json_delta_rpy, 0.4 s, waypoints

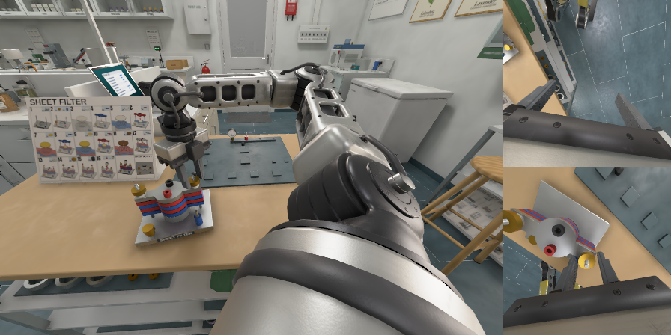R 372 -302 931, 0 0 -100, -6 -100 0, 37. L 407 224 1171, 0 0 -100, 0 100 0, 110. Base. Head -62 36. Camera 81 -77 1210, 38 -71 -59, -88 -47 0

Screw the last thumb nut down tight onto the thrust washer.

{"right": {"position": {"x": 0.2, "y": -0.1, "z": -0.1}, "rotation": {"roll": 0.0, "pitch": 0.0, "yaw": 49.1}}, "left": {"position": {"x": 0.5, "y": -0.7, "z": 0.7}, "rotation": {"roll": -0.1, "pitch": -0.1, "yaw": -0.8}}}
